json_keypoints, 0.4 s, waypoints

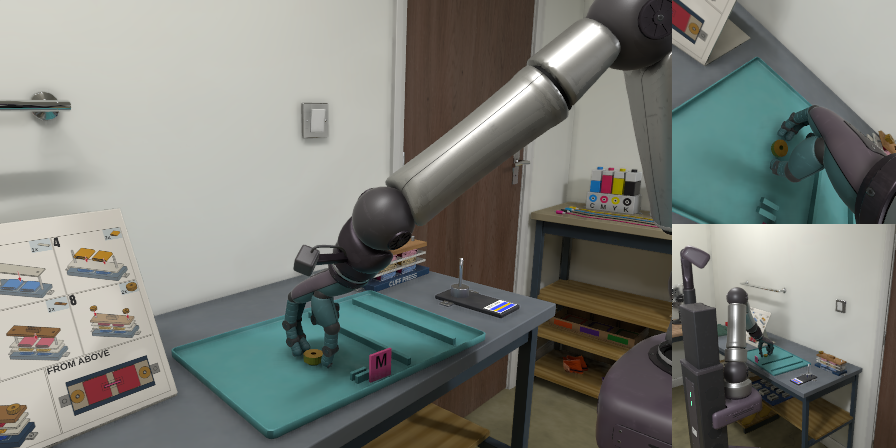R 468 328 22, 0 0 -100, 100 0 0, 38, tips 15 20 125, 23 74 126, 6 74 125, -10 41 66, -21 39 60. Base. Camera -50 785 355, 70 -68 -21, -70 -72 0
{"arm": {"points": [467.9, 327.7, 142.5, 438.5, 327.5, 22.5, 497.0, 327.7, 22.4], "thumb": [14.6, 20.1, 124.6], "index": [23.3, 73.5, 125.8], "middle": [6.4, 73.7, 125.1], "ring": [-9.7, 40.6, 65.6], "little": [-21.4, 39.1, 59.6]}, "base": [0.0, 0.0, 0.000]}

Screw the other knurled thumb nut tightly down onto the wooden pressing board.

{"arm": {"points": [467.3, 327.0, 139.6, 438.1, 326.8, 19.6, 496.4, 327.1, 19.6], "thumb": [14.7, 20.1, 124.6], "index": [23.3, 73.6, 125.8], "middle": [6.4, 73.8, 125.1], "little": [-20.9, 39.2, 59.0]}, "base": [0.1, 0.0, 0.000]}
